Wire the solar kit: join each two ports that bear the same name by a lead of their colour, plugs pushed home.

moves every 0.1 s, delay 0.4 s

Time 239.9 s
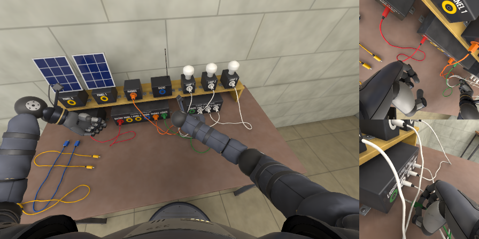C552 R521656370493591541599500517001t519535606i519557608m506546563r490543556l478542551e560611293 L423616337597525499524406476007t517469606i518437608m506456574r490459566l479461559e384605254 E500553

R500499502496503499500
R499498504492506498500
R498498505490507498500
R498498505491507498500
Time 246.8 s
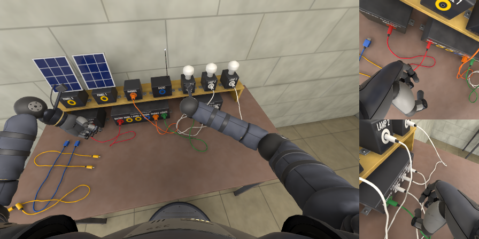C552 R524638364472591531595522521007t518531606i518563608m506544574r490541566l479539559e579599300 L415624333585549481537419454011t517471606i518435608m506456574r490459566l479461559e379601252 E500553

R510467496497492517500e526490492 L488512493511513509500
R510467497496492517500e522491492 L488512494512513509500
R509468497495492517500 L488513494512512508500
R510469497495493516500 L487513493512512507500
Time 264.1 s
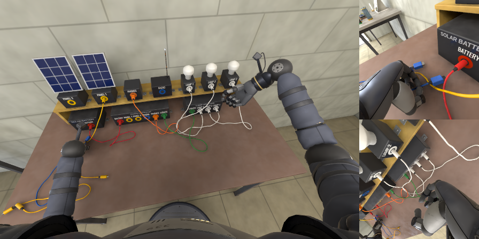C552 R545604363405526483521594527007t518531606i518563608m506544574r490541566l479539559e604594289 L377661333503593537600500491000t518462606i521449608m507457573r490460565l479461559e412626233 E500553

Lm500500497r500500497l500500498
Lm500500497l500500498
L500498500m500500497r500499497l500499498
L498492499500501500500m500500497l500499498
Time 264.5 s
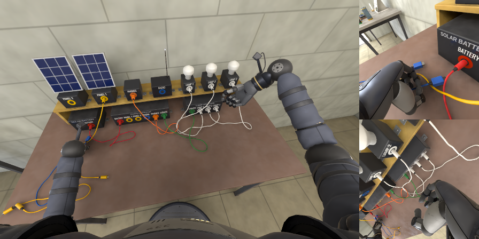C552 R545604363405526483521594527007t518531606i518563608m506544574r490541566l479539559e604594289 L377661333503593537600500491000t518461606i520450607m507457569r490460561l479460555e412626233 E500553

L497485498500502500500r500499498l500499498
L499478493500506500500m500499498
L502476489500511500500r500499499l500499499
L508483486500516500500m500499499
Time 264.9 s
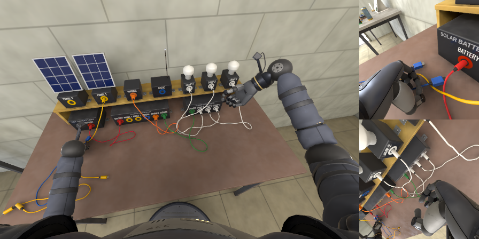C552 R545604363405526483521594527007t518531606i518563608m506544574r490541566l479539559e604594289 L377660333503593537600500491000t518461606i520450607m507457565r490459558l479459553e412626233 E500553

L514491485500519500500r499499499
L517497484500520500500r499499499
L518500485500520499500e484481469
L519501485500520499500e483479472
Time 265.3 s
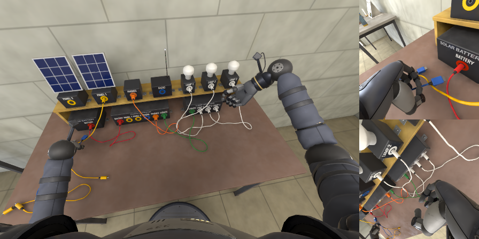C552 R545604363405526483521594527007t518531606i518563608m506544574r490541566l479539559e604594289 L378651329509593536597500476000t518461606i520450607m507455563r490458557l478458551e406622226 E500553

L520502486500520500500e484479475
L521504486500520500500
L523506487500520499500
L524507488500520499500
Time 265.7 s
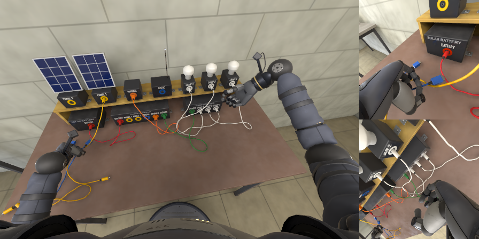C552 R545604363405526483521594527007t518531606i518563608m506544574r490541566l479539559e603594289 L386651322519593532586500448000t518461606i520450607m507455563r490457556l478458551e400615213 E500553

L524509489500519500500
L522514490500518500500
L519518492500516500500
L511518495500511500500
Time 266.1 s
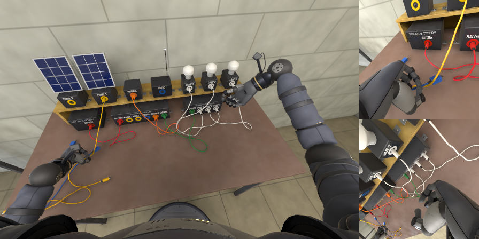C552 R545604363405526483521594527007t518531606i518563608m506544574r490541566l479539559e603594289 L395652317527593526569500428000t518461606i520450607m507455563r490457556l478458551e395608206 E500553

L504515498500505499500
L501511500500502499500
L500507501
L500503500
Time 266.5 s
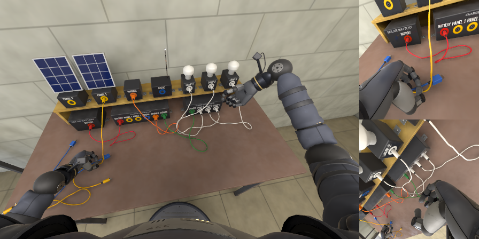C552 R545604363405526483521594527007t518531606i518563608m506544574r490541566l479539559e604594289 L404660312532593518548500412000t518461606i520450607m507455563r490457556l478458551e389600204 E500553

hold
hold
hold
hold
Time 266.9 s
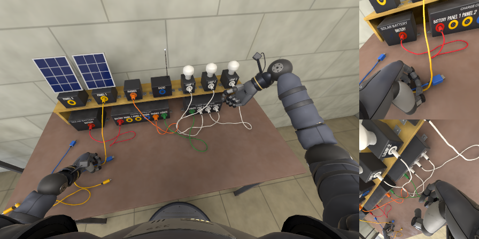C552 R545604363405526483521594527007t518531606i518563608m506544574r490541566l479539559e603594289 L404663313533593517546500411000t518461606i520450607m507455563r490457556l478458551e388601205 E500553

hold
hold
hold
L500500500
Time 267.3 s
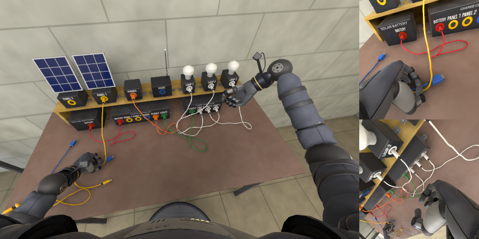C552 R545604363405526483521594527007t518531606i518563608m506544574r490541566l479539559e603594289 L404663312533593517546500411000t518461606i520450607m507455563r490457556l478458551e388601204 E500553

hold
hold
hold
L500500500
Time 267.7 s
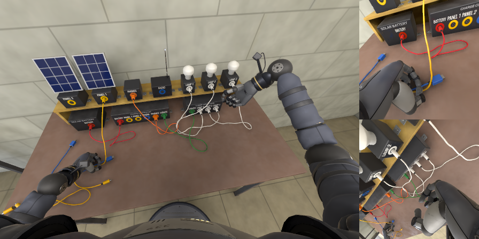C552 R545604363405526483521594527007t518531606i518563608m506544574r490541566l479539559e603594289 L404662312533593517546500411000t518461606i520450607m507455563r490457556l478458551e388601204 E500553

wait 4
Lt500493496i500505496m500500502r500500501l501501501
Lt500500499i499497499m500501506r500501504l501503503
Lt500506500i499490500m500502506r500502509l501502507
Lt499507501i498489501m500501509l500501504
Lt500507501i499491501l500500502
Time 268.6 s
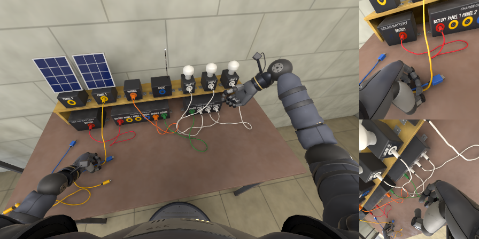C552 R545604363405526483521594527007t518531606i518563608m506544574r490541566l479539559e604594289 L404662312533593517546500411000t518461606i520450607m507455563r490457556l478458551e388601204 E500553

Li499496501m500499503r500500502l500500502
Lt500504501i500499500m500499501
Lt500506501i500497500
L500496500t499507501l501500501
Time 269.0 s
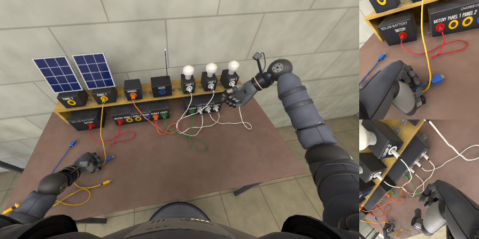C552 R545604363405526483521594527007t518531606i518563608m506544574r490541566l479539559e604594289 L404662312533593517546500411001t518465606i518441607m507457570r490459564l479460557e388601204 E500553

L500490499t499506501
L500483499t499504500i499496500
L500478500t500501500
L500483500t500499500
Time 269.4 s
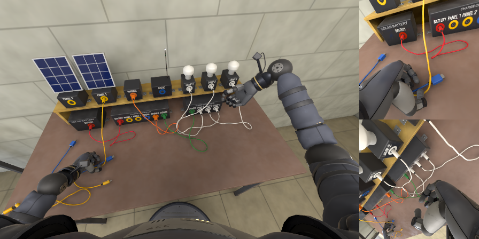C552 R545604363405526483521594527007t518531606i518563608m506544574r490541566l479539559e604594289 L404662312533593517546500411010t518471606i518436608m507456574r490459566l478460559e388600204 E500553

hold
hold
hold
L506497505501499500500
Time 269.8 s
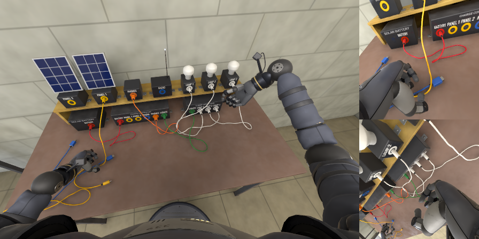C552 R545604363405526483521594527007t518531606i518563608m506544574r490541566l479539559e604594289 L404655312533593517546500411017t517476607i517432608m507456574r490459566l479461559e386597203 E500553

L513494509501498499500
L521493514501496498500
L525495517501495498500
L524504516501495498500
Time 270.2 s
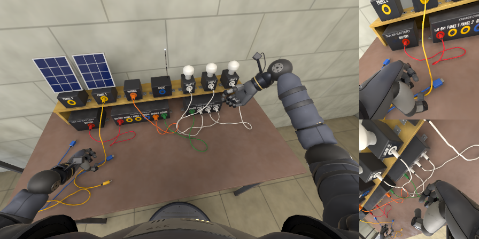C552 R545604363405526483521594527007t518531606i518563608m506544574r490541566l479539559e604594289 L404654312533593517546500411016t517474607i517431608m507456574r490459566l479461559e386597203 E500553

L520514513501495498500
L511523507501496499500
L501525500
L494519495
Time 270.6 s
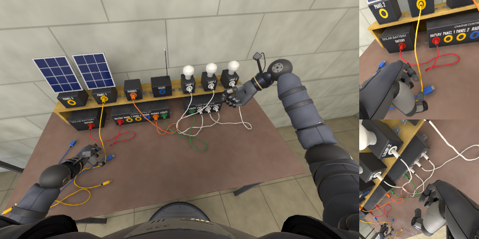C552 R545604363405526483521594527007t518531606i518563608m506544574r490541566l479539559e604594289 L413652319534592521552500414016t517474607i517431608m507456574r490459566l479461559e394609209 E500553

L490511493
L489507492
L490505491i500502499
L491502493
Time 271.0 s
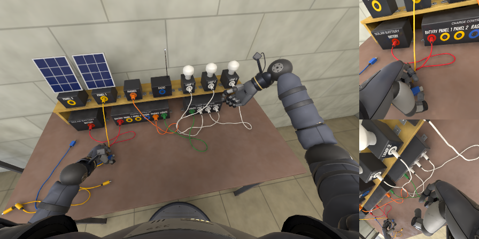C552 R545604363405526483521594527007t518531606i518563608m506544574r490541566l479539559e603594289 L417661321535591523556500417016t517474607i517430608m507456574r490459566l479461559e400613209 E500553

L493502494i500503499
L496502496t499500500
Li500503500
Lt499500499
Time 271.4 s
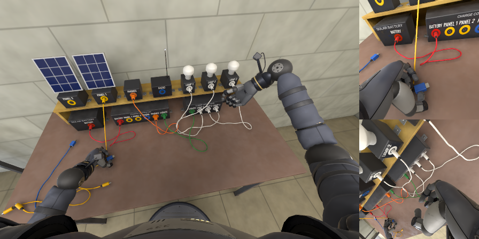C552 R545604363405526483521594527007t518531606i518563608m506544574r490541566l479539559e603594289 L413663318535591524555501417016t517474607i517430608m507456574r490459566l479461559e398611206 E500553

L499503498i500503500
L499503498500499499500
hold
hold
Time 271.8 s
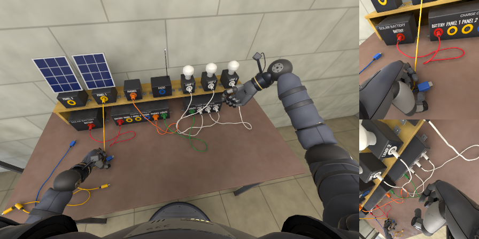C552 R545604363405526483521594527007t518531606i518563608m506544574r490541566l479539559e603594289 L411663318535591524555501417016t517474607i517431608m507456574r490459566l479461559e398610206 E500553

hold
hold
hold
hold
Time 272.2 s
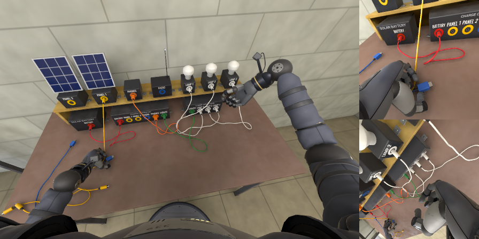C552 R545604363405526483521594527007t518531606i518563608m506544574r490541566l479539559e603594289 L411663318535590525556501417016t517475606i517431608m507456574r490459566l479461559e398610205 E500553

hold
hold
Li499503499
hold
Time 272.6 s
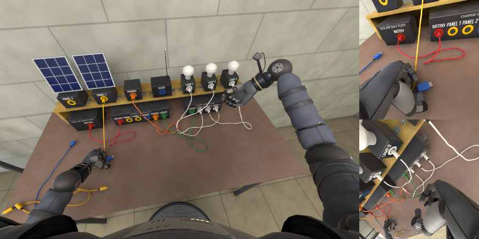C552 R545604363405526483521594527007t518531606i518563608m506544574r490541566l479539559e603594289 L411663318535590525556501417016t517475606i517431608m507456574r490459566l479461559e398610205 E500553

hold
hold
hold
hold
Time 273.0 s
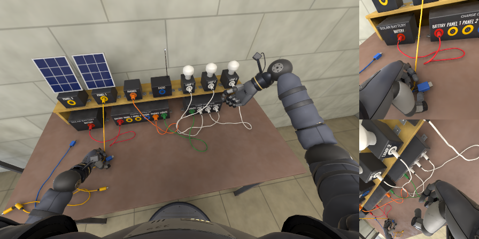C552 R545604363405526483521594527007t518531606i518563608m506544574r490541566l479539559e603594289 L411663318535590525556501417016t517475606i517431608m507456574r490459566l479461559e398610205 E500553

L500498498499500500500
L500495498499501500500e492495501
L499497497
L499500497i499501500
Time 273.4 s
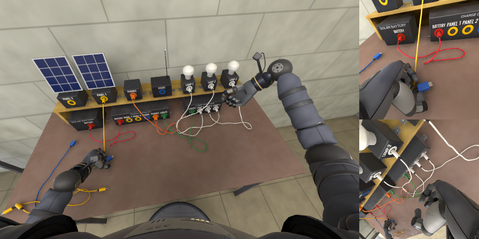C552 R545604363405526483521594527007t518531606i518563608m506544574r490541566l479539559e603594289 L411663318535590525556501417016t517475606i517432608m507456574r490459566l479461559e398610205 E500553

L500502498i499500500
L500502499
Li499500500
hold
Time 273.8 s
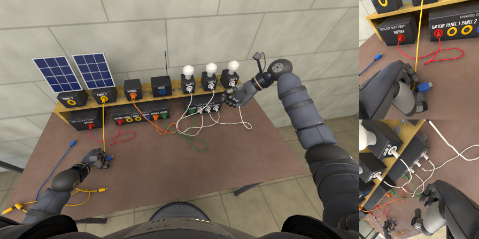C552 R545604363405526483521594527007t518531606i518563608m506544574r490541566l479539559e604593289 L411662317535591524555501416015t516475606i517433607m507456574r490459566l479461559e396608205 E500553

Lt501496501i500505500
Li501505500
Li501505500
Lt501497500i501506500
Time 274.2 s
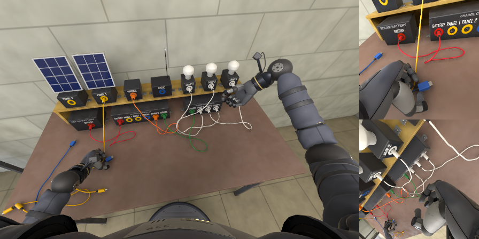C552 R545604363405526483521594527007t518531606i518563608m506544574r490541566l479539559e603593289 L411662316535591524555501416015t516475606i517432608m507456574r490459566l479461559e396608205 E500553

hold
Lt500497500i500506500
Lt500502499i500501499
Lt500493496i501509495m500500499r500500499l500500499
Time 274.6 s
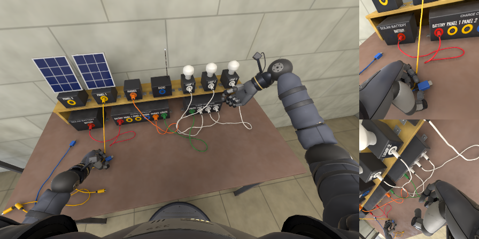C552 R545604363405526483521594527007t518531606i518563608m506544574r490541566l479539559e603593289 L411662316535591524555501416009t517471607i518437608m507456574r490459566l479461559e396608205 E500553

Lt502484492i504517490m500500497r500500497l500500497
Lt503478488i505521486
Lm500500497r500500497l501500498
Lt502478487i505522485m500500497r500500497l501499498
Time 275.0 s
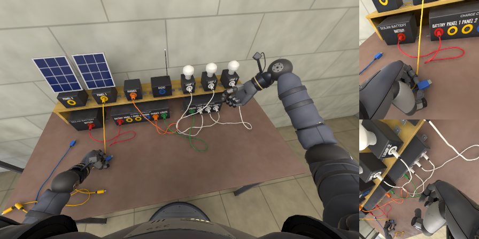C552 R545604363405526483521594527007t518531606i518563608m506544574r490541566l479539559e604593289 L411662316535591524555501416007t518470606i518440608m507456574r490459566l479461559e396608205 E500553

Lt502478487m500500497l501499498
Lm500500497r500500497l500500498
Lt502477486m500500497l500500498
L501500500i505523484m500500497r500499497l500500498
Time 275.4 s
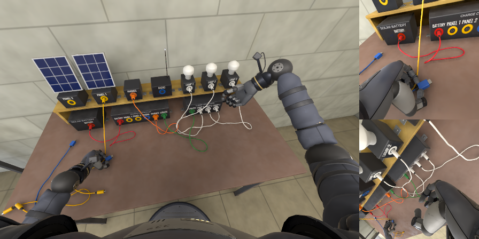C552 R545604363405526483521594527007t518531606i518563608m506544574r490541566l479539559e604593289 L411662316535591524555501417005t518468607i518441608m507456571r490459563l479460556e396608205 E500553

L506494502500499500500
L513485505500498500500m500500497r500499498l500499498
L518472508500494500500
L519462509500490500500
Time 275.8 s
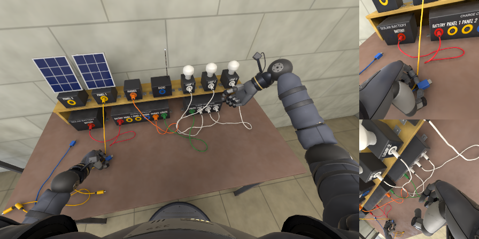C552 R545604363405526483521594527007t518531606i518563608m506544574r490541566l479539559e603593289 L411662316535591524555501417004t518468607i518441609m507456567r490460560l479460553e396608205 E500553

L519458509500486500500m500499499r500499499
L520460510499483500500e531526525
L529470513499482500500e540529534
L538482516500482500500e549529539
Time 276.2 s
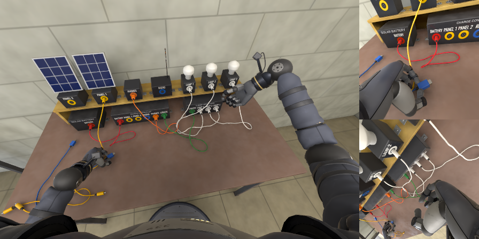C552 R545604363405526483521594527007t518531606i518563608m506544574r490541566l479539559e604593289 L417654319533591526560500420004t518468607i518441609m507456563r490458557l478459551e403614207 E500553

L545492518500484500500e543523541
L548498519500485500500e526514543
L546501519500485500500e515508547
L542504520500485500500e521506546
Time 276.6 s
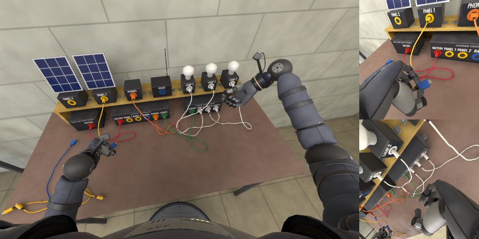C552 R545604363405526483521594527007t518531606i518563608m506544574r490541566l479539559e604594289 L427639324526591533578500438005t518468607i518441609m507455562r490458556l478459551e421626220 E500553

L535509522500483499500e534505538
L526515523499482499500e540502531
L517519523499481500500e536499526
L509522523500481500500e524496527
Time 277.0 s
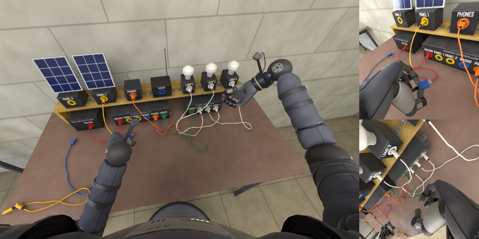C552 R545604363405526483521594527007t518531606i518563608m506544574r490541566l479539559e603594289 L444638331519591538589500455005t518468607i518441609m507455562r490458556l478459551e428630234 E500553

L503524524500481500500e510495532
L500525526500481500500e503492538
L499521529500483500500e501489541
L498515530500486499500e499487541
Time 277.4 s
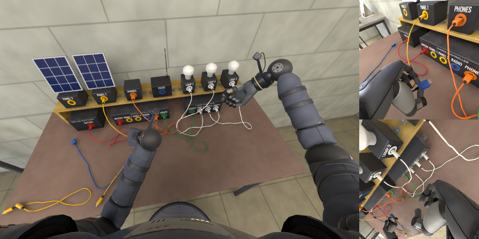C552 R545604363405526483521594527007t518531606i518563608m506544574r490541566l479539559e603593289 L456645342507591541599500484005t518468607i518441609m507455562r490458556l478459551e445631252 E500553

L497508526500491499500e496488534
L497502519500496500500e497491523
L497500510
hold
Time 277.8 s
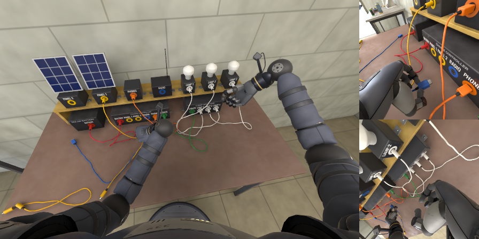C552 R545604363405526484521594527007t518531606i518563608m506544574r490541566l479539559e604594288 L456655354495591542599500511005t518468607i518441609m507455562r490458556l478459551e447626269 E500553

hold
hold
hold
L499499503499501500500
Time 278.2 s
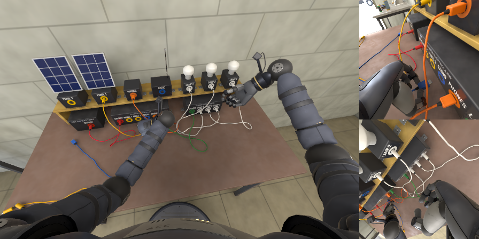C552 R545604363405526483521594527007t518531606i518563608m506544574r490541566l479539559e604593288 L455656361493591542599500517005t518468607i518441609m507455562r490458556l478459551e446624275 E500553

L499497505498503500500
L499496507498504500500
L498497507498505500500
L498498507
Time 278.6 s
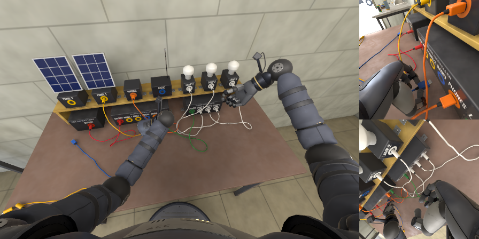C552 R545604363405526483521594527007t518531606i518563608m506544574r490541566l479539559e603593289 L455656361493591541599500516005t518468607i518441609m507455562r490458556l478459551e446624275 E500553

L499498506499502500500
L499499507
L499500508
L499500507
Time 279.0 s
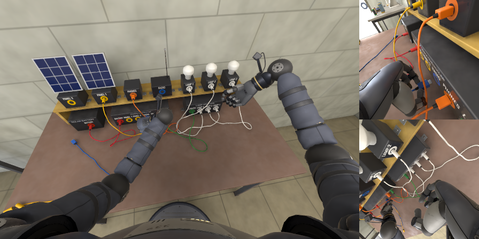C552 R545604363405526483521594527007t518531606i518563608m506544574r490541566l479539559e603594289 L454655364496592539599500510005t518468607i518441609m507455562r490458556l478459551e445623277 E500553

L499500505
hold
hold
hold
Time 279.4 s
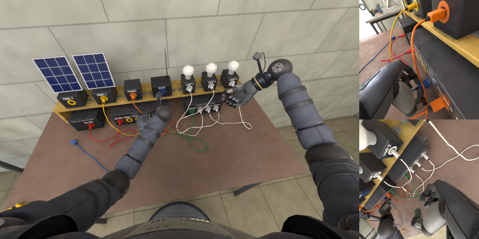C552 R545604363405526483521594527007t518531606i518563608m506544574r490541566l479539559e603594289 L454654367496592538600500509005t518468607i518441609m507455562r490458556l478459551e445621280 E500553

hold
hold
hold
hold
hold
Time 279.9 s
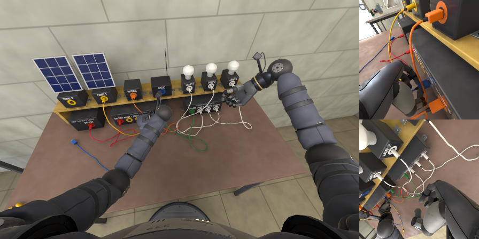C552 R545604363405526483521594527007t518531606i518563608m506544574r490541566l479539559e603594289 L454654368496592538600500509005t518468607i518441609m507455562r490458556l478459551e445621280 E500553

L500500501501501501500
L499500501502503501500
L499500504502503501500
L499500508501502501500
L500499510
L500499510
L500500511
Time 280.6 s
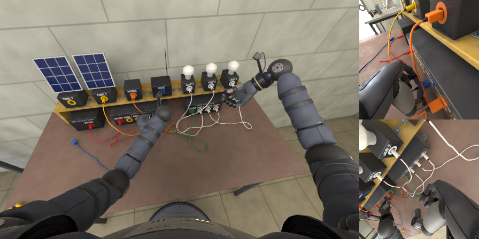C552 R545604363405526483521594527007t518531606i518563608m506544574r490541566l479539559e603594289 L454655368496592540600501507005t517468607i518441609m507455562r490458556l478459551e444622279 E500553

L499500512
L499500512
hold
hold
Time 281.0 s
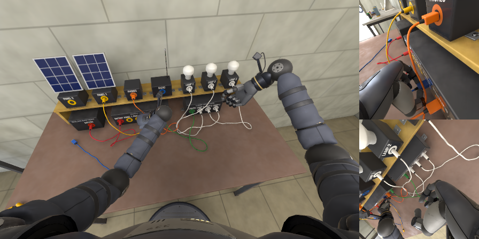C552 R545604363405526484521594528007t518531606i518563608m506544574r490541566l479539559e603594289 L454654370495592540600502506005t516468607i518441609m507455562r490458556l478459551e445621282 E500553

L500500503
L500500497500500500500
L501500495
L501500497
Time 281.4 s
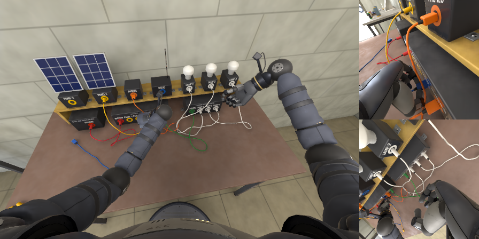C552 R545604363405526484521594528007t518531606i518563608m506544574r490541566l479539559e603594290 L454654371495592540600502506005t515468607i518440610m507455562r490458556l478459551e445620283 E500553

L501499504
L501499510r499499500
L501499506t503482490i504518488m500501503r500500501l500500501
L500500500t502493496i501505495m500502507r500501504l501501505
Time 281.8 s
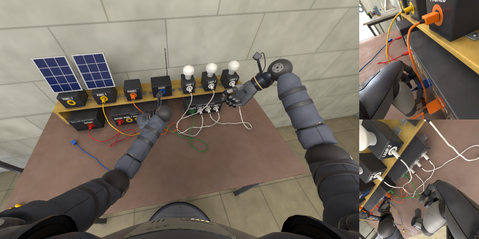C552 R545604363405526483521594527007t518531606i518563608m506544574r490541566l479539559e604593288 L454654368495591540600502507005t517468607i518441610m507455562r490458556l478459551e445621279 E500553

L500500499t501502499i500496498m499500508r500501506l501503506
Lt501503500i500495498m499499507r500501504l501502506
Lt501504501i499495499m500500502
Lt502504500m500500502r500500502l500500503
